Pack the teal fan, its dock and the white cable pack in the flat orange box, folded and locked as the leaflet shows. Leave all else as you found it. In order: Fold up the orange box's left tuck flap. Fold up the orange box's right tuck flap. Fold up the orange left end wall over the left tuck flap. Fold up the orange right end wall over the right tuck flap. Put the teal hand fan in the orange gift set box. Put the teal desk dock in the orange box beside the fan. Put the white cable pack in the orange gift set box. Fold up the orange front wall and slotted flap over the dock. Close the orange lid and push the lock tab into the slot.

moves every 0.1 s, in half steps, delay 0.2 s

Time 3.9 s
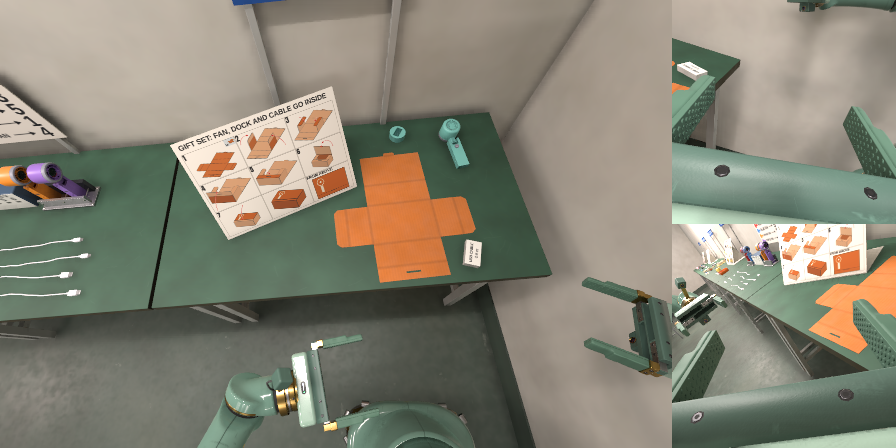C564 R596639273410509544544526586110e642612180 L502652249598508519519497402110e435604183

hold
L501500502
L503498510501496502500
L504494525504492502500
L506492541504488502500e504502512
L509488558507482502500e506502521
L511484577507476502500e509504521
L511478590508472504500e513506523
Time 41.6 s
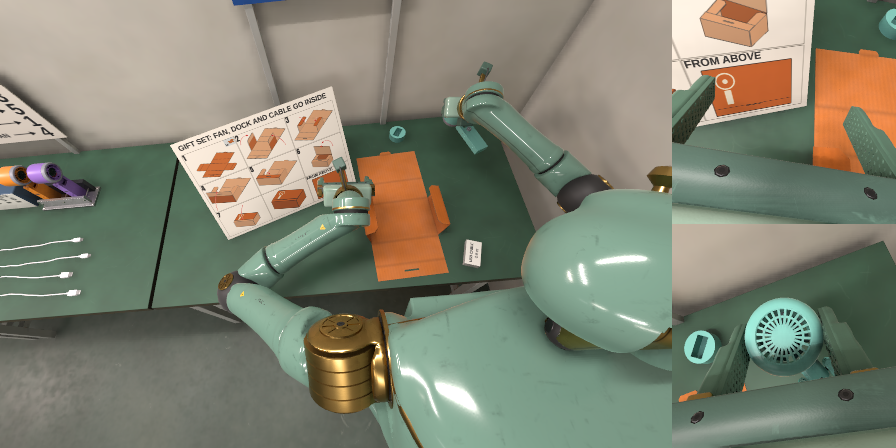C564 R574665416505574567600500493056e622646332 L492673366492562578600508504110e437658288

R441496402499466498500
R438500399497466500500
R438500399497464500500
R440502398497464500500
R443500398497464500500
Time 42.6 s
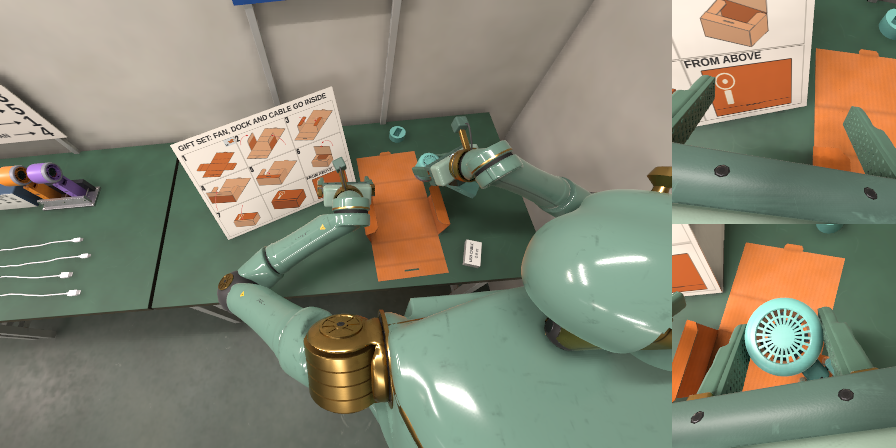C564 R544660365464574557585500553056e625656326 L492673366492562578600508504110e437658288

R441508396498464501500e464520492
R446528403500466500500e468530481
R452550414500466500500e480542470
R463572428498464501500e501554459
R472590443498466501500e519554453
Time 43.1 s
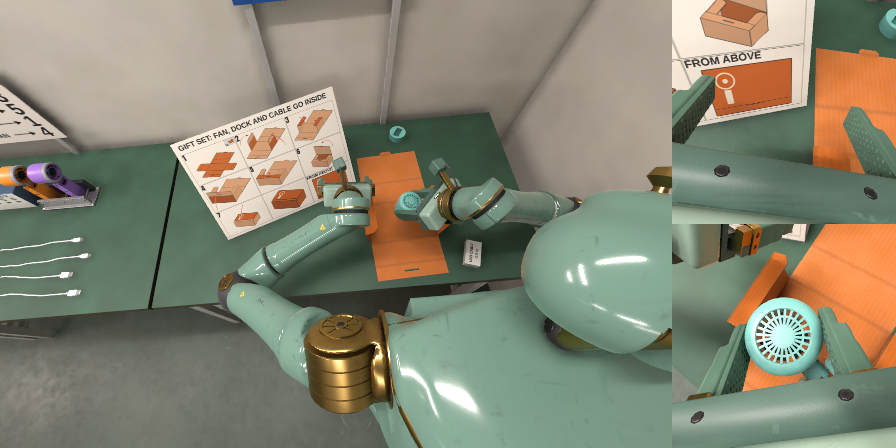C564 R529662338449574543564499577056e618660324 L492673366492562578600508504110e437658288

R478594454498468501500e528546454
R481584462498470501500e525534461
R490552477500482500500e517518477
R498518491e508506491
Re504500499
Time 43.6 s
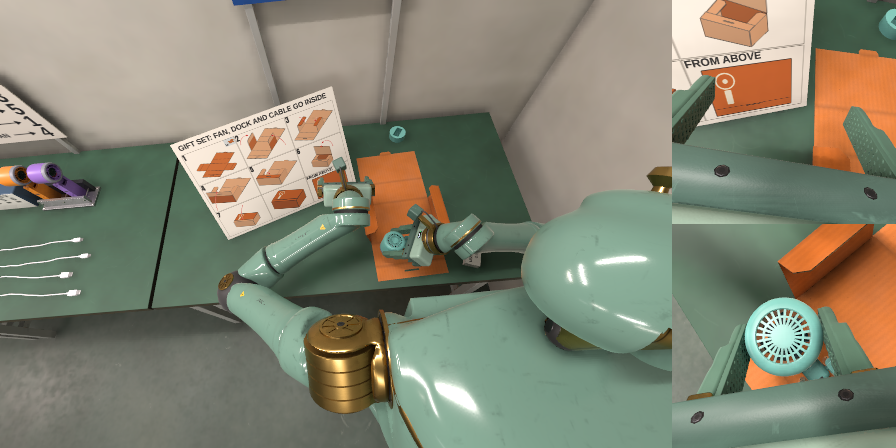C564 R520685323438575525538500593056e621672313 L492673366492562578600508504110e437658288

hold
R501502504
R500516530
R501528557500502500500
R500522576
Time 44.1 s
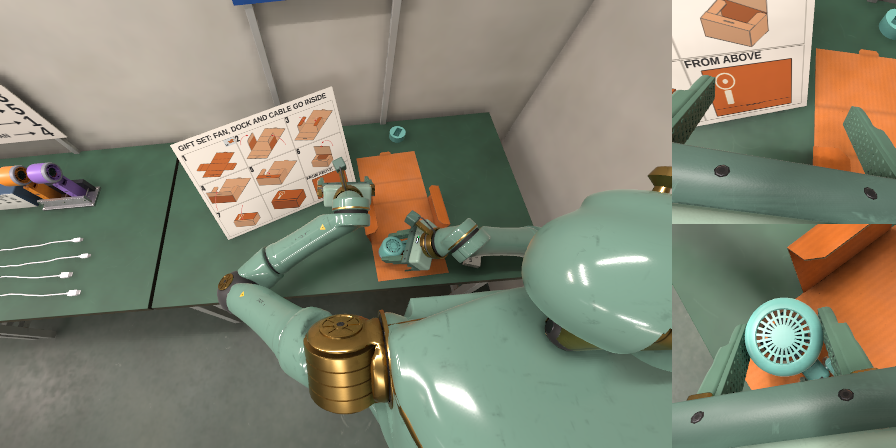C564 R520687322438574523535500594056e622673312 L492673366492562578600508504110e437658288

R496510581501502502500
R496502581e495482519
R495500579e490484520
R496498571e489484518
R496500558
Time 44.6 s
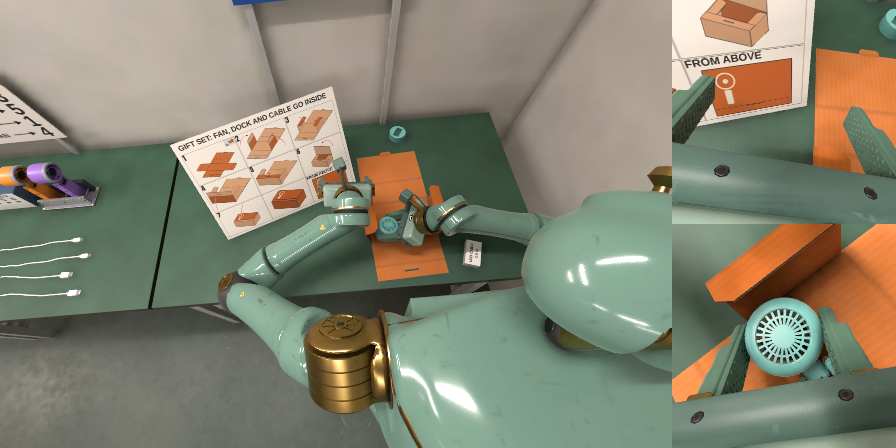C564 R519692341438575524536500593056e623669316 L492673366492562578600508504110e437658288

R497504542
R499508528500502500510
R501506514500502500508
hold
hold
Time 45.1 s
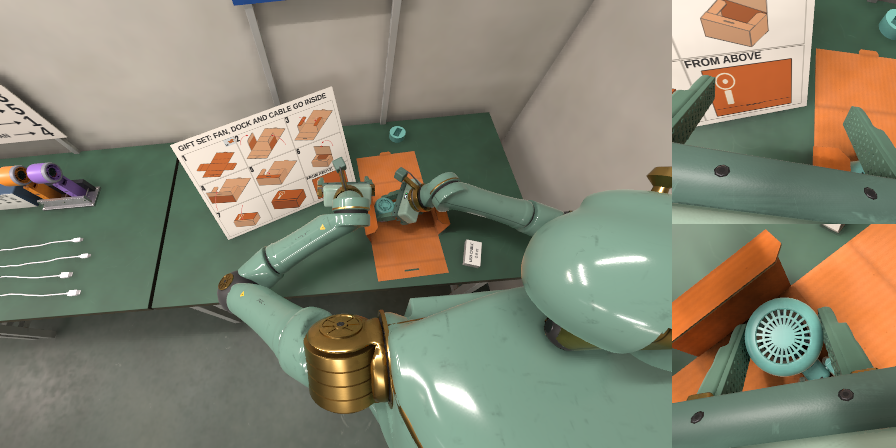C564 R518694355438575524536500593066e620665320 L492673366492562578600508504110e437658288

hold
hold
R517476492500500500506 L472462493502494499500
R535452483 L442426486503488498500
R543442480 L418428482503484498500
R543446490 L403452478502484499500
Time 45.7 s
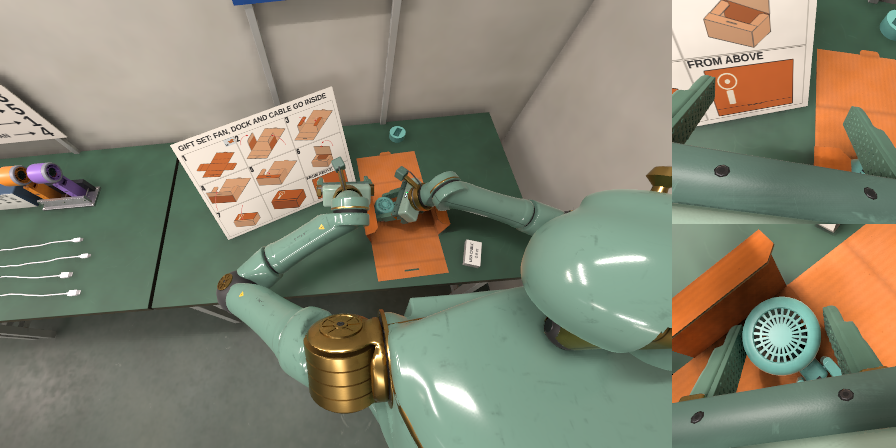C564 R520692355438575524537500593071e622665320 L490670365491562578600507506110e436656287

R534466535502512503500 L392476477502484499500
R526486581505526506505 L387492478503484498500
R524496605508532507500e496504498 L387500478503484498500
R526496606509534508503e489506498 L388500475503484498500
R526496606509534508500e486504501 L389498474503484498500
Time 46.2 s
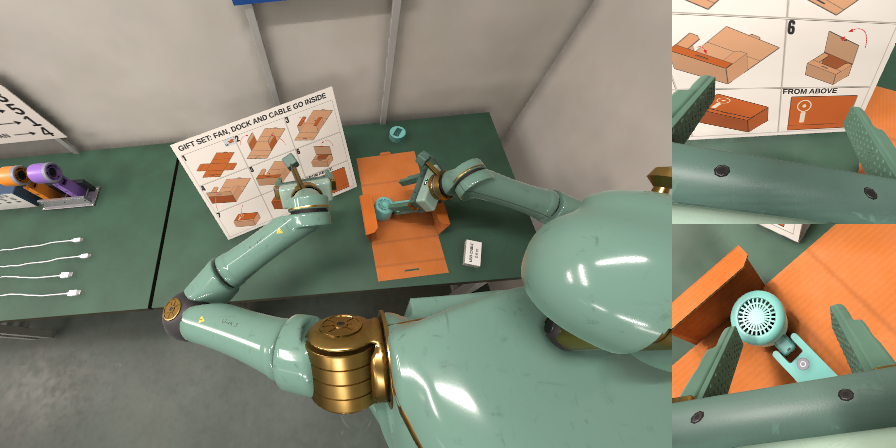C564 R529682361439572532545499589075e630660322 L464659359481560578598504520110e420638271

R527496608509534508500e481500505 L389500474503484500500
R527496608509534508500e476496508 L392514477502486499500
R528496607509534508505e472494509 L397534478503486498500
R528494607509534508500e466492511 L414558480503484498500
R529496604509534506500 L437572483502484499500
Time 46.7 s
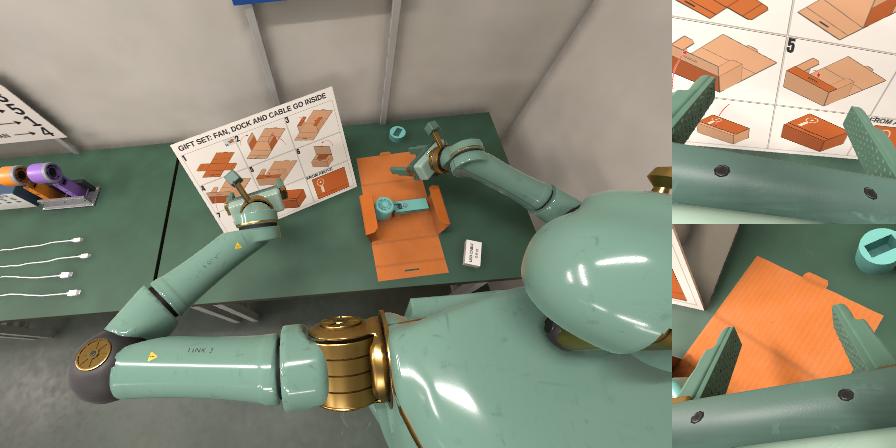C564 R536681390447565554570499571078e625661323 L434660353471558576594502534110e415606252

R528496599509534506500 L466550491
R524494587508530507500 L489518496
R516494551506518505500
R507496515
hold
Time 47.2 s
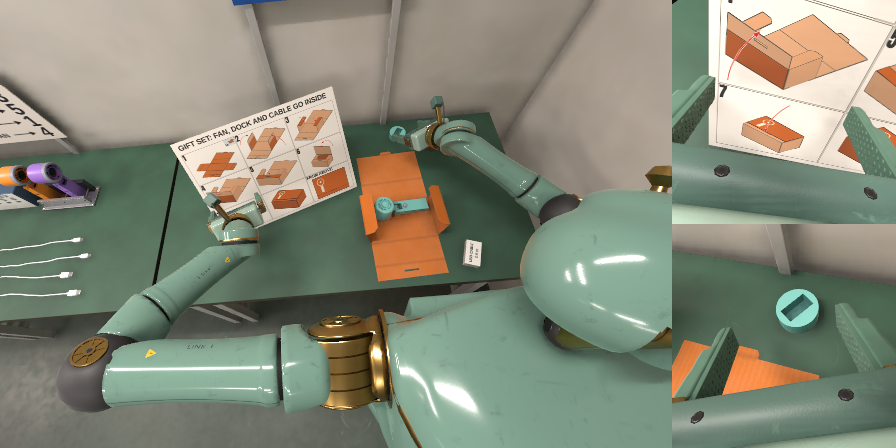C564 R543681417462559571588500548083e615656327 L420672349465557574590500543110e415605251

R500498500
R498504504
R489532518
R479560531
R478566537
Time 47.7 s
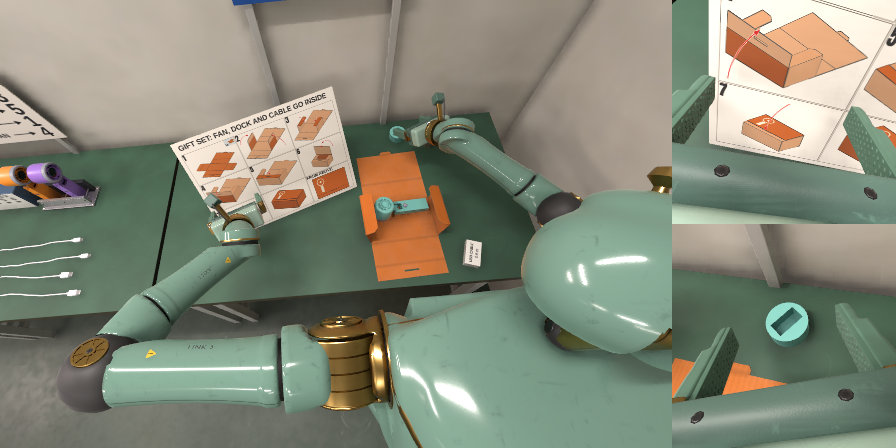C564 R543681420463557573589500545083e614656327 L420672349465557574590500543110e415605251

R481556535
R485540529
R490528523
R497512512502502499500
hold
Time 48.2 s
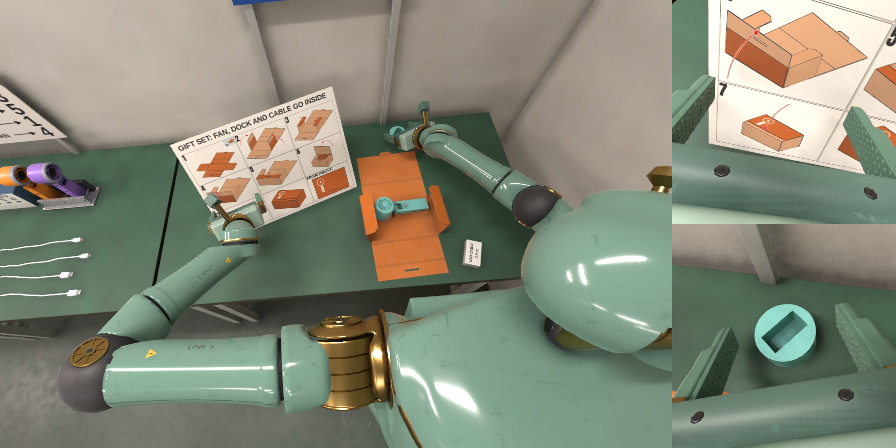C564 R538697428463558573589500546083e597650328 L420672349465557574590500543110e415605251

hold
R500498500500500500460
R500500500500500500460
R500500500500500500460
R502500499500500500490
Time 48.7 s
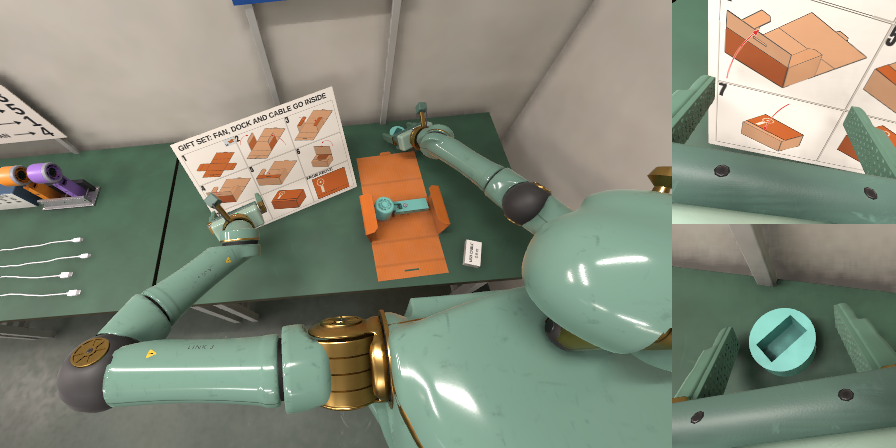C564 R537699430463558573589500545067e591646328 L420672349465557574590500543110e415605251

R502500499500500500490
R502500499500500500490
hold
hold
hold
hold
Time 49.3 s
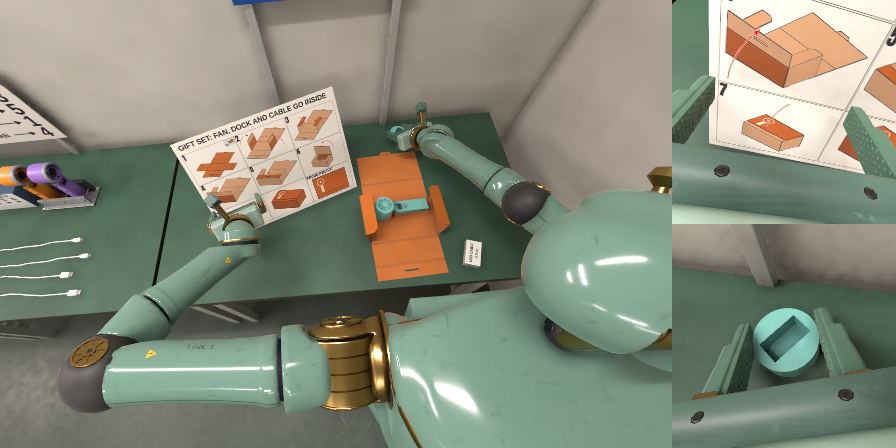C564 R537698430463557573589500545050e591646328 L420672349465557574590500543110e415605251

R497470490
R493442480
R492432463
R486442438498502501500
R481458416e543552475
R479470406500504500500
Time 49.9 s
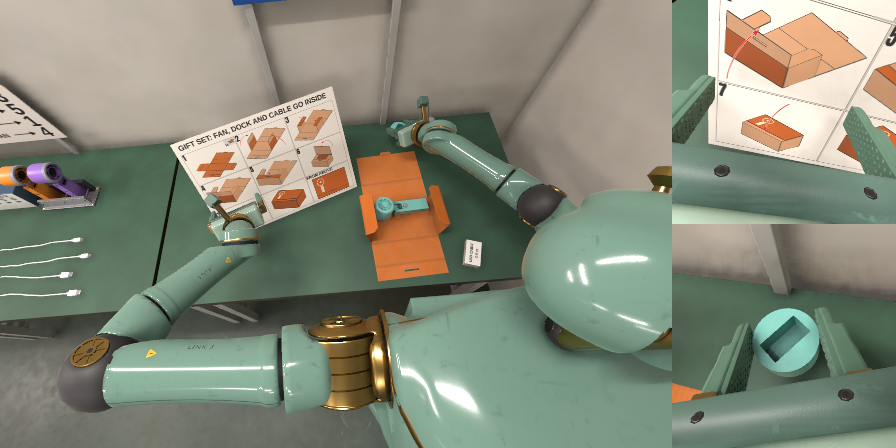C564 R536688424464557573590500544052e601651329 L420672349465557574590500543110e415605251

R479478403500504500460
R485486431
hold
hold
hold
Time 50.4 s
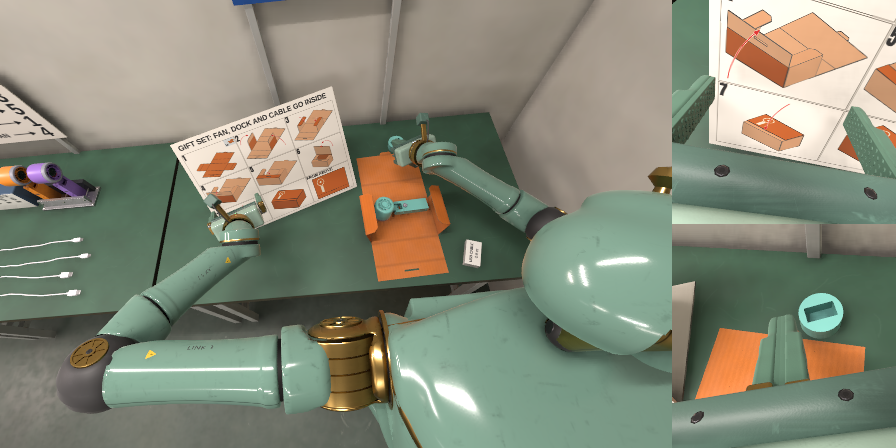C564 R532681403466557574591500542000e609663322 L420672349465557574590500543110e415605251

hold
R515506513500496500540
R530516530500494500540
R536528538500492500540
R532534536501492502540
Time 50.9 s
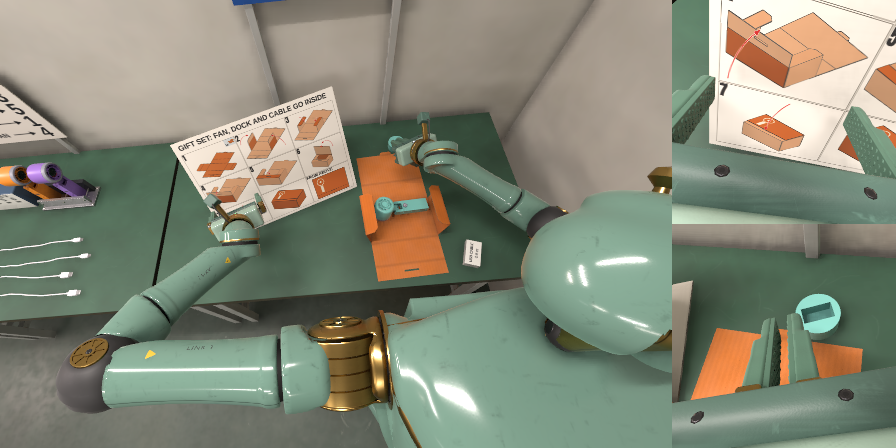C564 R534682406465558574590500543023e610663322 L420672349465557574590500543110e415605251

R514536535501496502536
R494538535
R484538532
R487536525
R489530518
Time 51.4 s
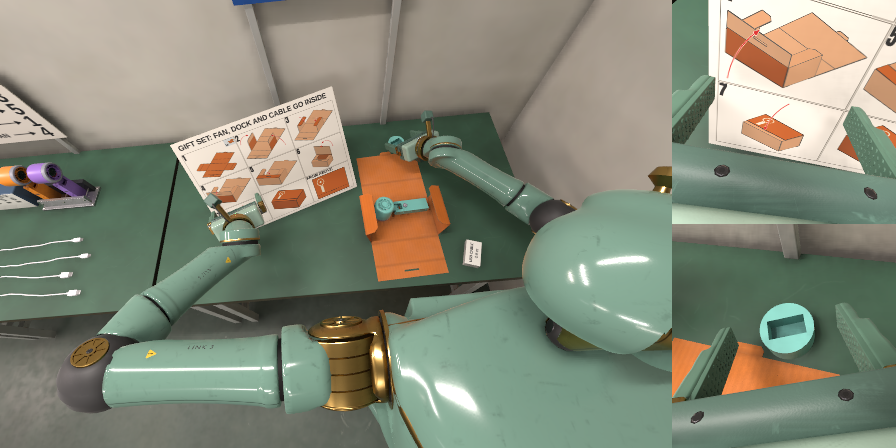C564 R537692416461557572588500547084e611660325 L420672349465557574590500543110e415605251

R492520513
R495510506
hold
hold
R502498499500500500460
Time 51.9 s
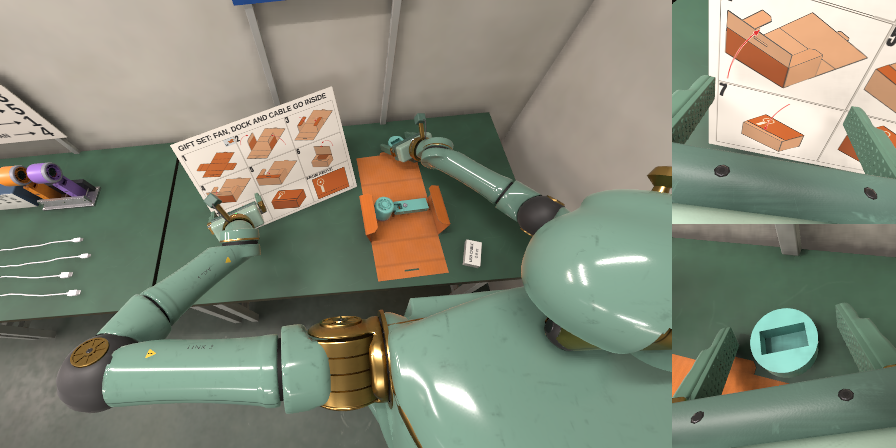C564 R535699420461557572588500547084e603657326 L420672349465557574590500543110e415605251

R502498499500500500460
R500498500500500500460
R500500500500500500490
R500498500500500500490
R500498497500500500490
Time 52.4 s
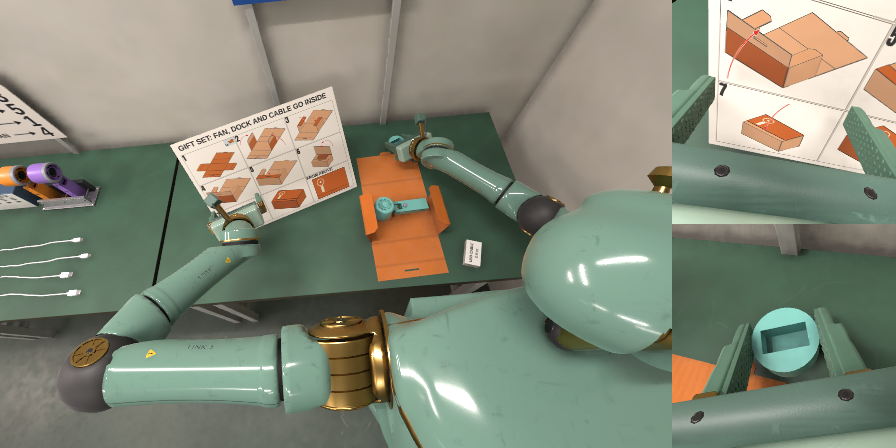C564 R535699420461557572588500547051e603657326 L420672349465557574590500543110e415605251

hold
R500500500
hold
hold
hold
R498460487500498500500
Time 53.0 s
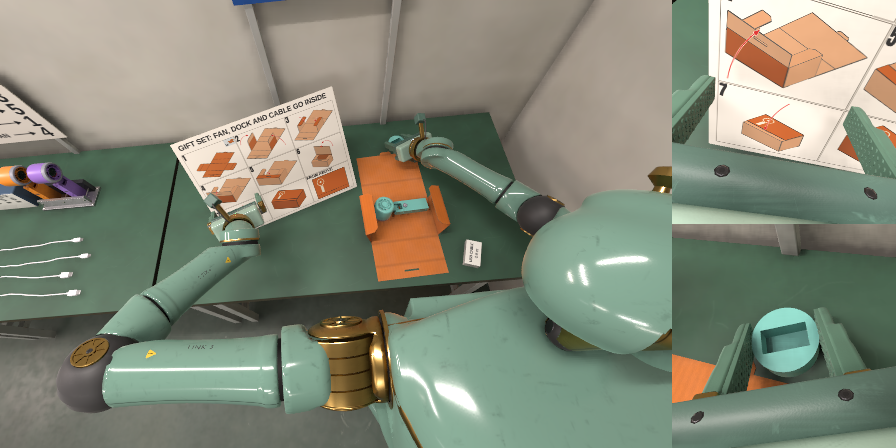C564 R535699420461557572588500547050e603657326 L420672349465557574590500543110e415605251

R494424472
R489424446500496500500
R483446422500494500500
R478464409500494500500e526538475
R477474404500494500500e515540471
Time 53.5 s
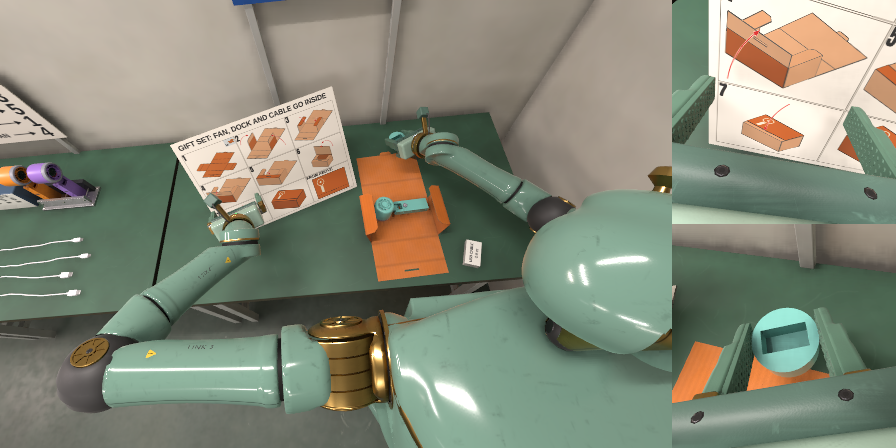C564 R533686411460557572587500549050e609658326 L420672349465557574590500543110e415605251

R478478401499494498500
R478478401499494498500
R478478401500494500500
R478480401498494501500
R477480400498494501500e487532467
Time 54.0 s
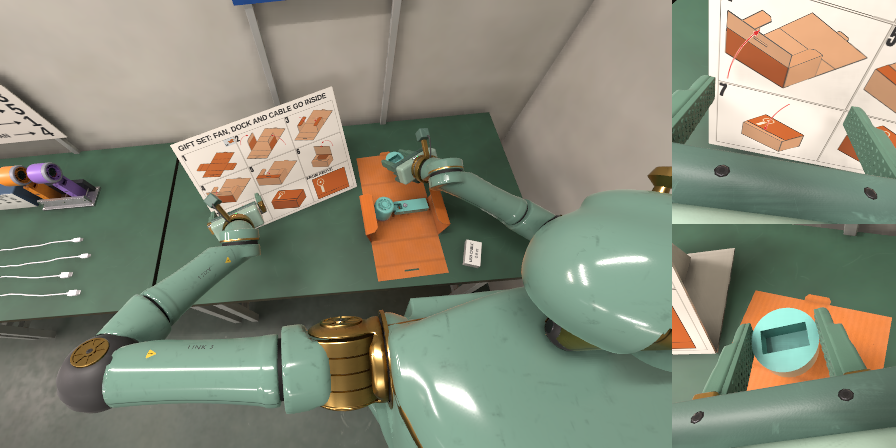C564 R528679386456557569584500554050e614667318 L420672349465557574590500543110e415605251

R477478400500494500500
R479478403
R481480412499496498500
R488488444
R494496479
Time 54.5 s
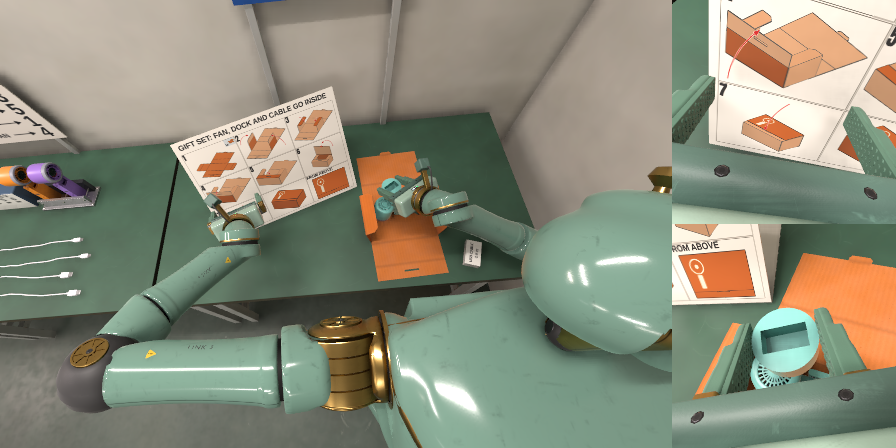C564 R523673360453557567582500557050e612675310 L420672349465557574590500543110e415605251

hold
hold
B499500500
B491500500
B477501499
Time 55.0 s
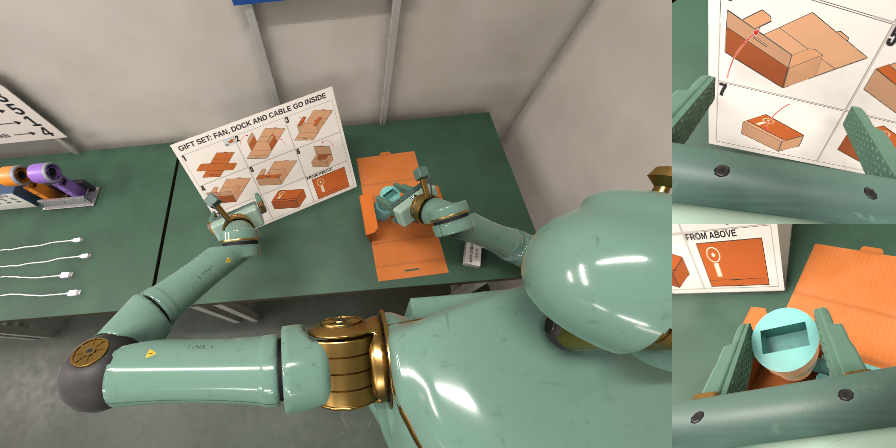C564 R521672355453558567581500558050e609677308 L420672349465557574590500543110e415605251

B463501498
B452501498
B446502498
B447502497
B454501498
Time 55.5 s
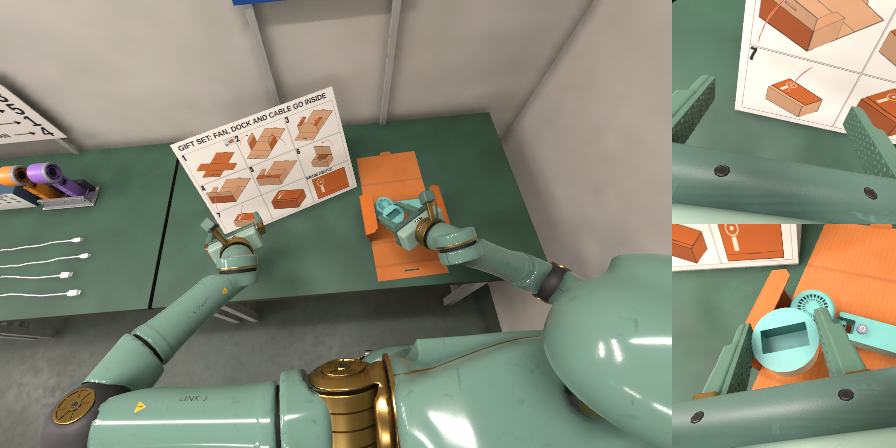C564 R523672338453558567582500558050e610677293 L421672332465557574591500543110e416605237

B465501499
B480501499
hold
hold
hold
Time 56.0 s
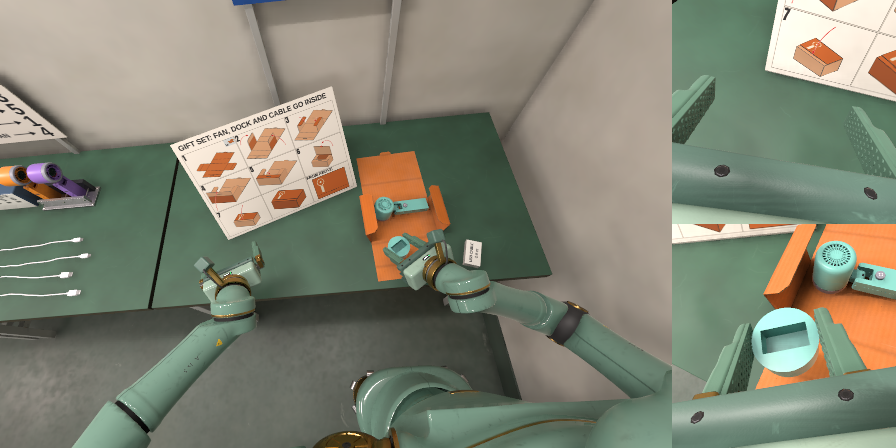C564 R524672319453557567582500557050e611677272 L422672314465557574591500542110e416605217

hold
hold
hold
R500506503
R498532511
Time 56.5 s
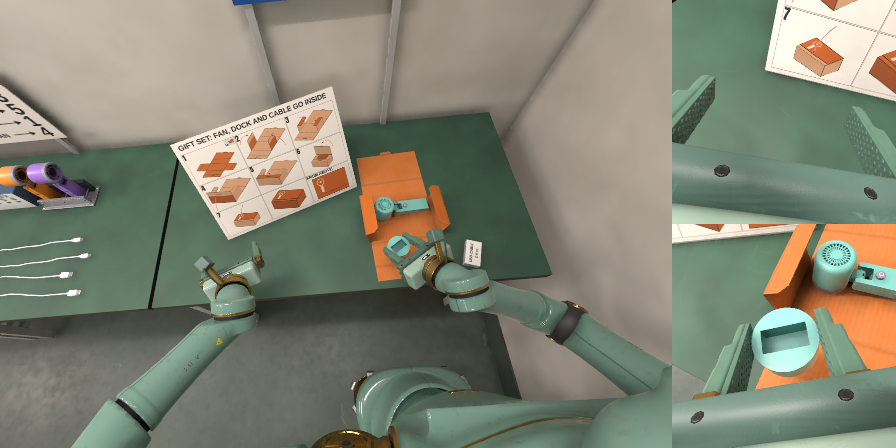C564 R524672320453558567582500557050e611677271 L422672315465557574591500542110e416605216

R496562521
R497572525
R498566524
R500540513
hold
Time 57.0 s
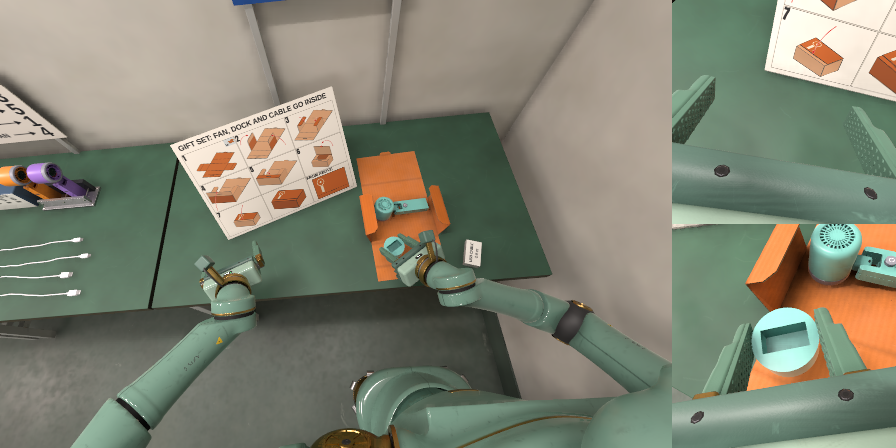C564 R522685324453558567582500557050e614677271 L422672315465557574591500542110e416605216

hold
hold
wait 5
R502520529
R503542560
R502540572
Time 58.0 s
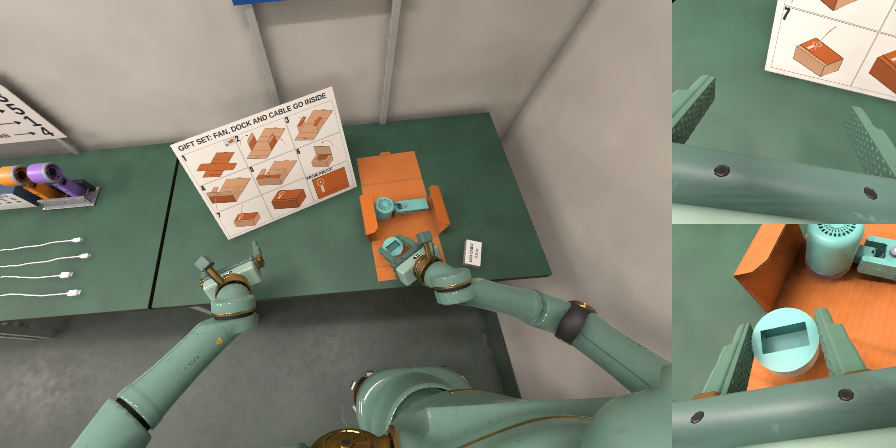C564 R522688325453558567582500557050e615677271 L422672315465557574591500542110e416605216

R501526567
R500518550
R500516533501500502511
R499510516
R501502504500500500500
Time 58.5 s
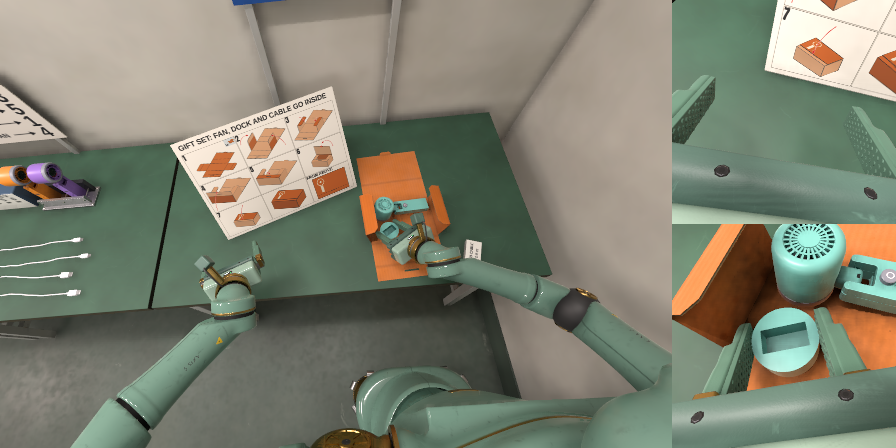C564 R522697341453558567582500558050e615672277 L422672315465557574591500542110e416605216

hold
hold
hold
R514482479 L503498470
R527464459 L502500446
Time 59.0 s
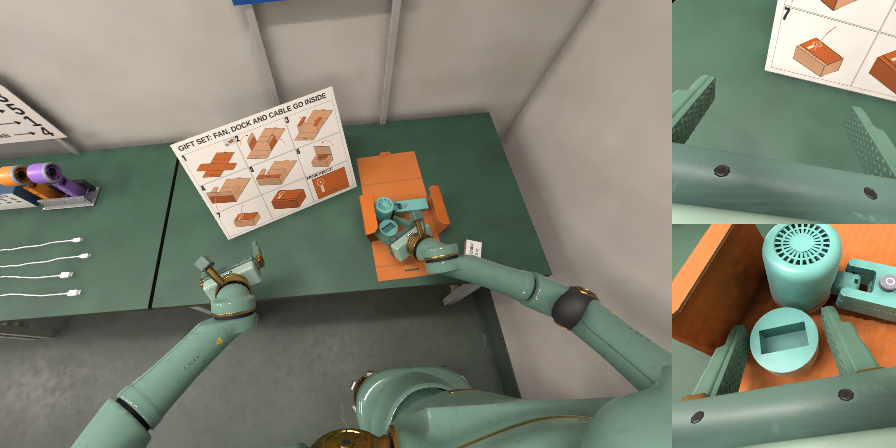C564 R522698343453557567582500558061e614671278 L422672315465557574591500542110e416605216

R532452450e534514482 L503496458
R535454453500502500503e529516478 L501498484
R553460457500518500500
R573460457500534500503
R585458456500542500500 L502498499
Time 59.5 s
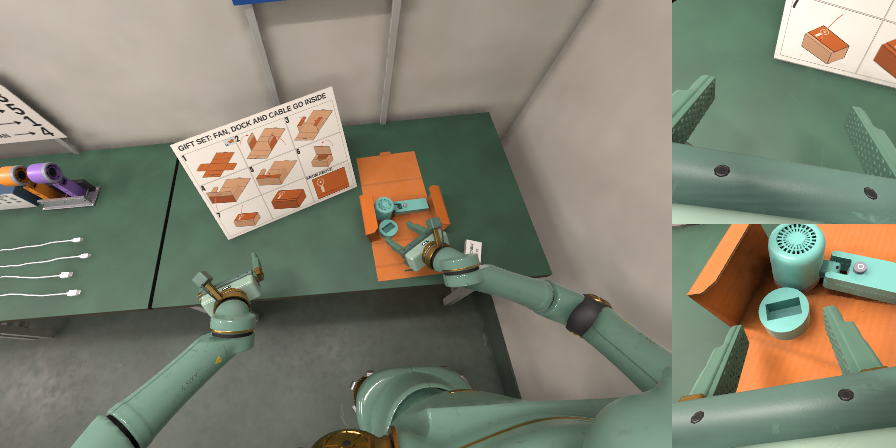C564 R530688333454557568583500556064e621674274 L422672307465557574591500542110e417598213

R587458456500546500503
R586460457499546498500
R586460457500546497500
R587460456502544499500
R581464458502542499500
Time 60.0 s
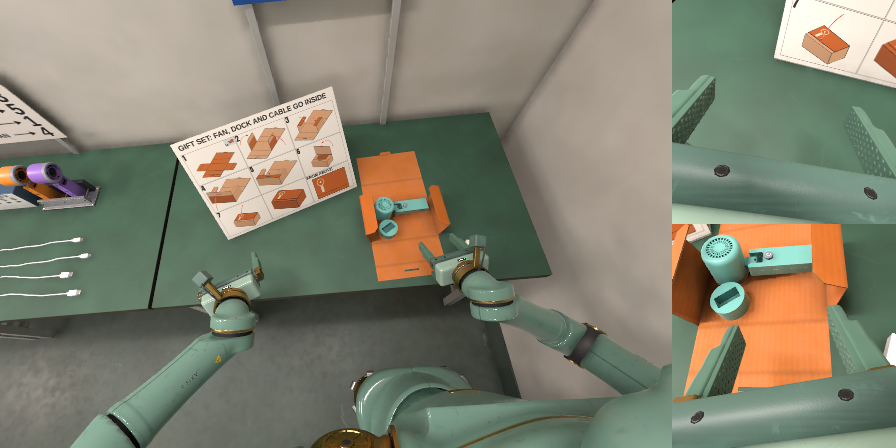C564 R553678322483558580598501521070e621684260 L422672307465557574591500542110e417598213

R551478474499528498500
R518492491499512498500
hold
hold
hold
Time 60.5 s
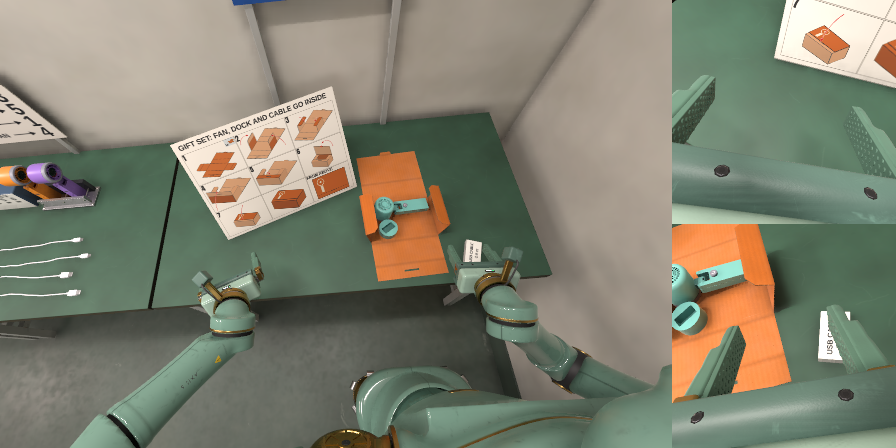C564 R566672315502558582600500497070e614689248 L422672307465557574591500542110e417598213

hold
hold
L500498497
hold
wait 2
B499502495
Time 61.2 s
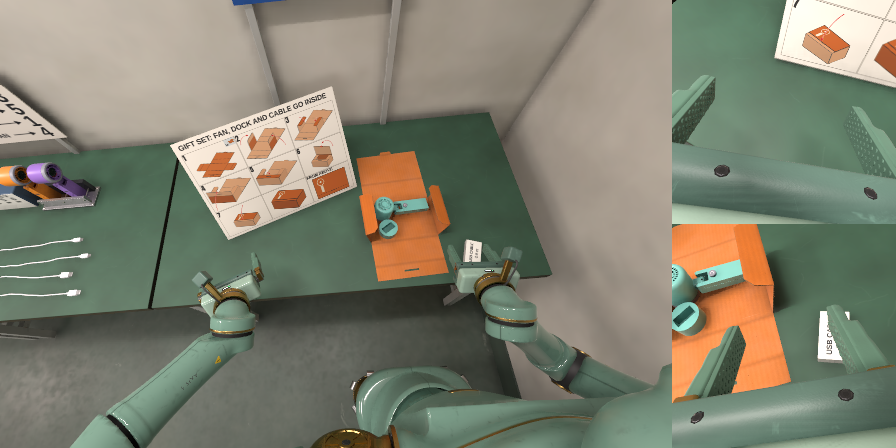C564 R566672315503558582600500497070e614689248 L422672307465557574591500542110e417598213

B499510482
B500519464
B500527450
B500531441
B501532440
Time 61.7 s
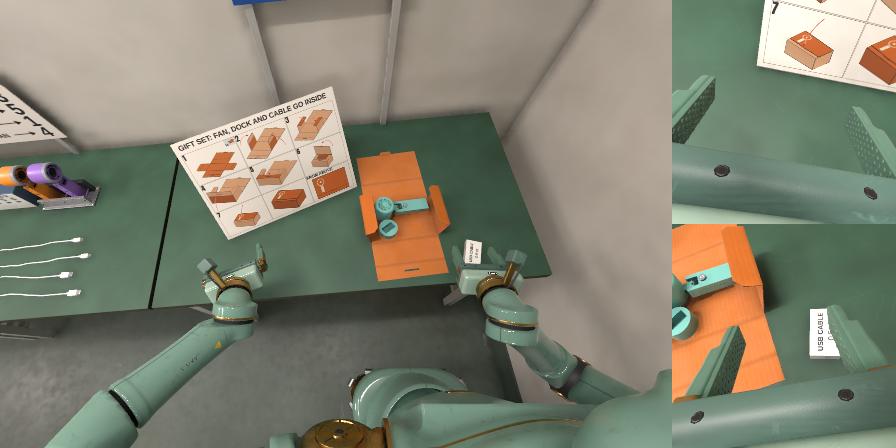C564 R569672313509558581599500489070e612689245 L425672316471557577594500535110e414598220

B501528446
B500521459
B499512478
hold
hold
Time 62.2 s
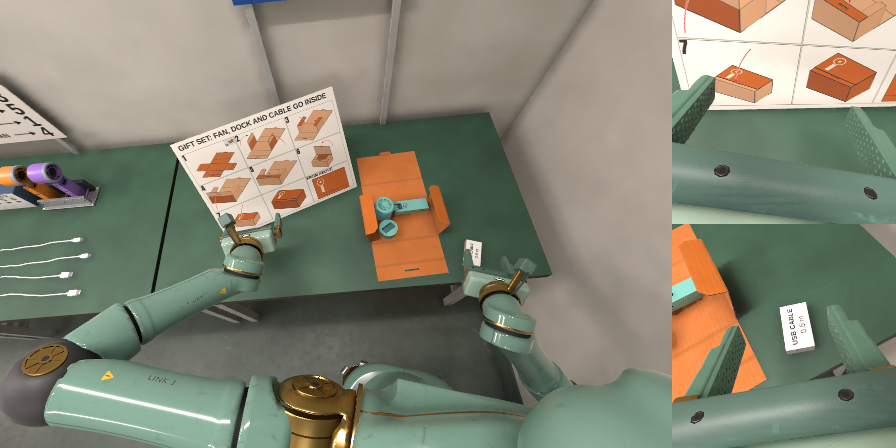C564 R576672309524558578596500471070e605689233 L435672339486558581599500517110e406598248

hold
hold
hold
hold
hold
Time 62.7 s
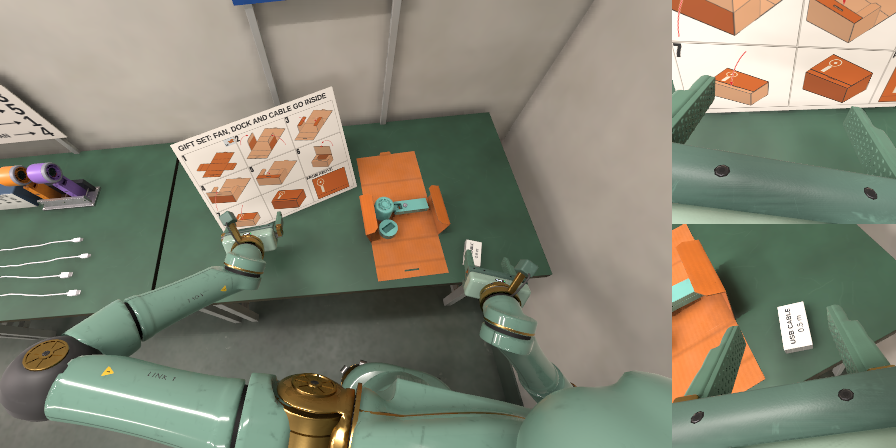C564 R576672308524558578596500471070e604689232 L435672339486557581599500517110e406598250

R511534517
R520562533500502500500
R518548524
R506516508
hold
hold
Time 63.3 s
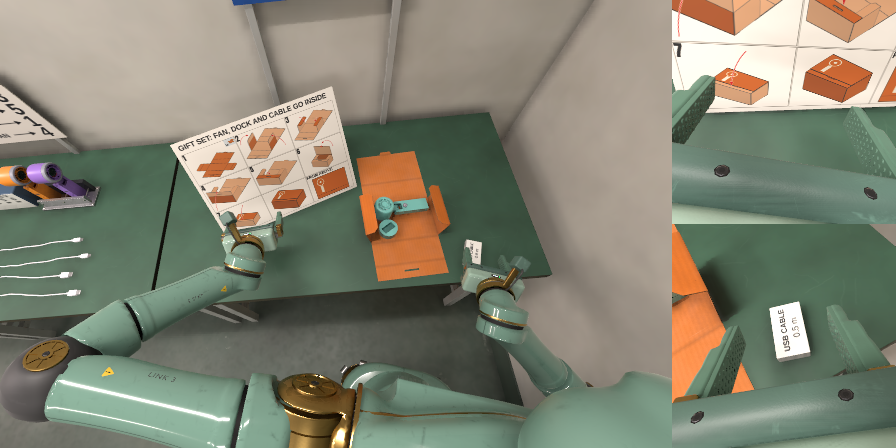C564 R579681313525558578595500470070e612688232 L435672339486557581599500517110e406598249

R505534516500498500500
R509568531
R511574537500498500500
R511560534
R509546528
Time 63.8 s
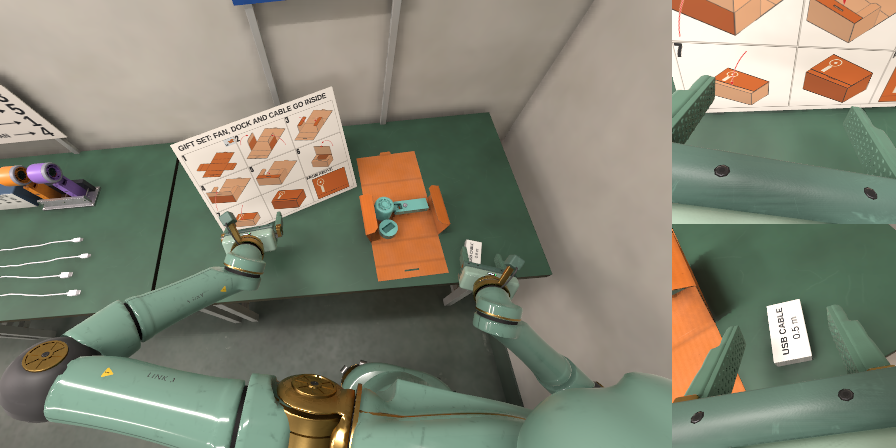C564 R579688317524557578596500471070e617687233 L435672339486557581599500517110e406598249

R507530522
R504516512500498500500
hold
hold
R499498498500500500460
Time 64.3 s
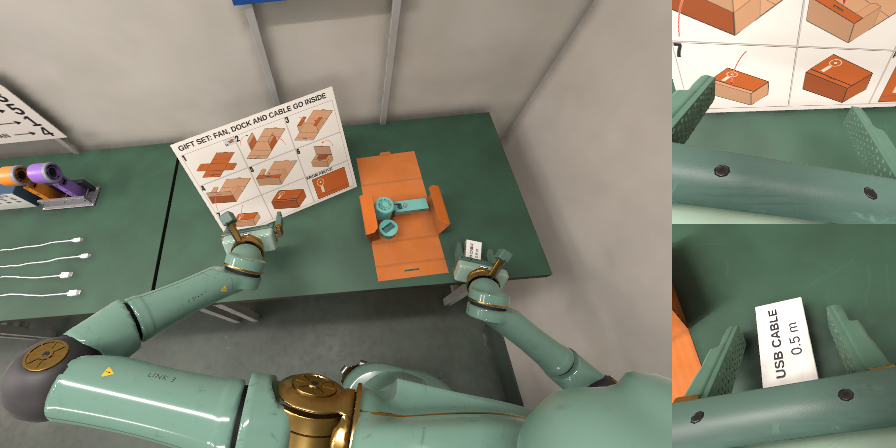C564 R581699324523557579596500472070e622684235 L435672339486557581599500517110e406598249

R500500500500500500460
R502500499500500500460
R502500499500500500461
hold
hold
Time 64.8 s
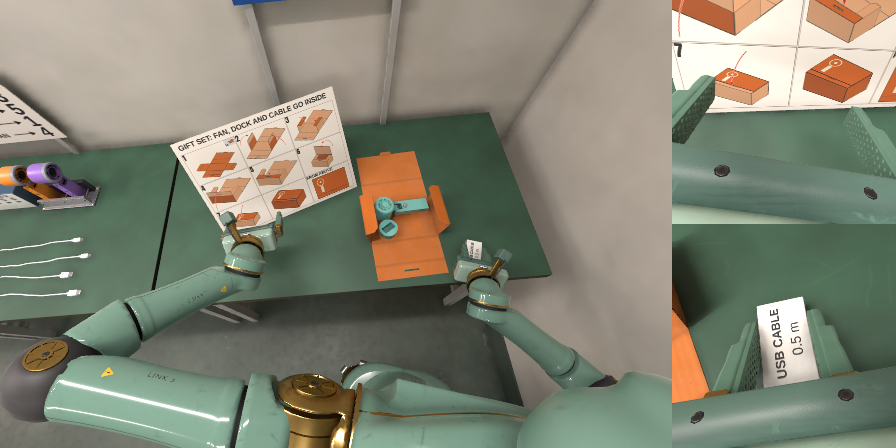C564 R581699324523557579596500472039e622684235 L435672339486557581599500517110e406598249

R487462502500496500500
R469430506500490500500
R441438512500480500500
R418466517500474500500
R405488520500470500500
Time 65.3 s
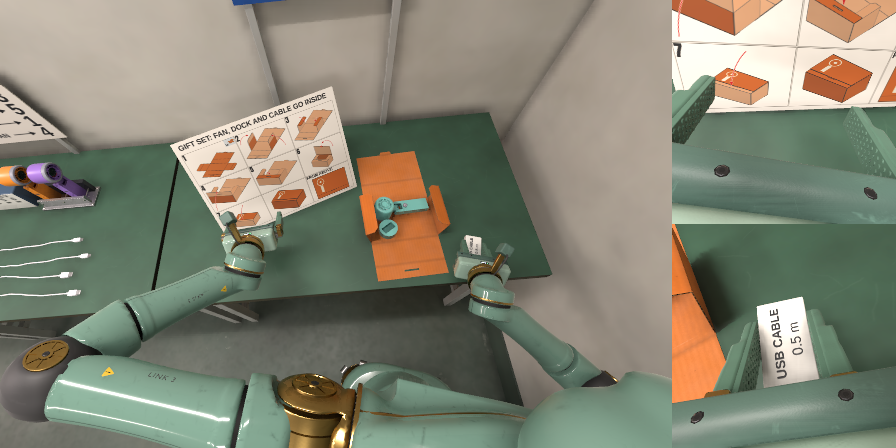C564 R577690324519558580597500477039e620684238 L435672339486557581599500517110e406598249

R401500518501470502500
R407504516501470502500
R417504513500474500500
R449502509500484500500
R481500502
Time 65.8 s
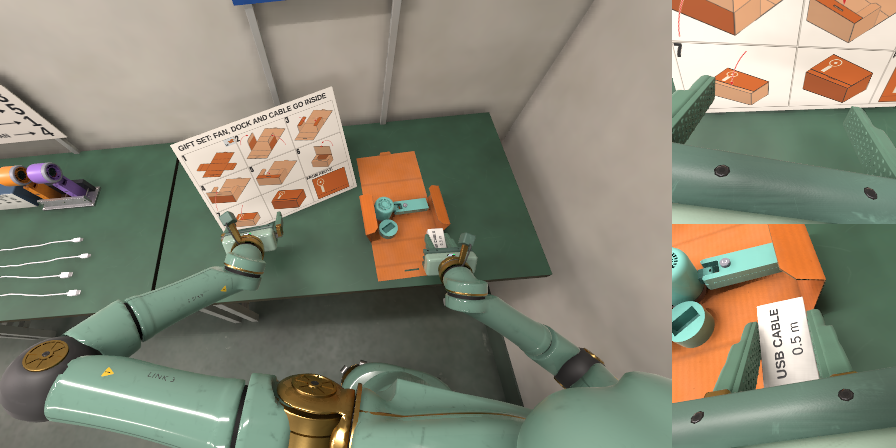C564 R552688329498557582600499503039e612681248 L435672339486557581599500517110e406598250

R499500498
hold
hold
hold
hold
R501500502
